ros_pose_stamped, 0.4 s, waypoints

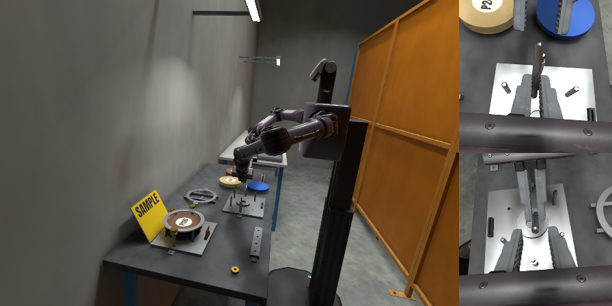R 423 -26 186, 1 71 -70, 100 -1 0, 30. L 423 31 143, -1 -70 -71, -100 1 0, 9. Base. Camera 274 1266 624, 19 -95 -25, -97 -21 7
right_pose: {position: {x: 0.4228, y: -0.0258, z: 0.1862}, orientation: {x: -0.657, y: -0.648, z: -0.273, w: 0.272}}
right_gripper: {position: 0.0302}
left_pose: {position: {x: 0.4234, y: 0.0311, z: 0.1429}, orientation: {x: 0.650, y: -0.659, z: 0.266, w: 0.269}}
left_gripper: {position: 0.0088}
base: {forward: 0.0000, left: 0.0000, turn_left: 0.000}

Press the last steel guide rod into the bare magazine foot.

right_pose: {position: {x: 0.4208, y: -0.0177, z: 0.1872}, orientation: {x: -0.657, y: -0.650, z: -0.272, w: 0.270}}
left_pose: {position: {x: 0.4220, y: 0.0390, z: 0.1431}, orientation: {x: 0.649, y: -0.659, z: 0.268, w: 0.269}}
left_gripper: {position: 0.0001}
base: {forward: -0.0002, left: 0.0008, turn_left: 0.002}
